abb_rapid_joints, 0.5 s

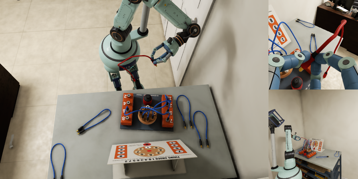R joints -37 8 106 -60 104 -117, 373 20 375, 11 -92 -37, -94 3 -35, 6, tips 0 -14 145, 7 8 144, -4 7 142. Torso joints 272. Base. Camera 906 -359 1213, -44 21 -87, 44 90 0
MoveAbsJ [-36.5,8.1,105.5,-59.6,104.2,-117.0], vmax, fine, tool0;
g_MoveTo 5.8;
Set_thumb [0.0,-14.2,144.8];
Set_index [6.8,7.6,143.8];
Set_middle [-3.6,7.4,142.0];
Set_torso [272.2];
Set_base [0.0,0.0,0.0];

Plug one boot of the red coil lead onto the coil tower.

MoveAbsJ [-34.7,16.5,99.0,-66.7,104.8,-119.9], vmax, fine, tool0;
g_MoveTo 39.9;
Set_thumb [0.0,20.3,119.1];
Set_index [-27.9,-16.5,104.0];
Set_middle [27.2,-15.7,106.9];
Set_base [0.2,0.0,0.0];
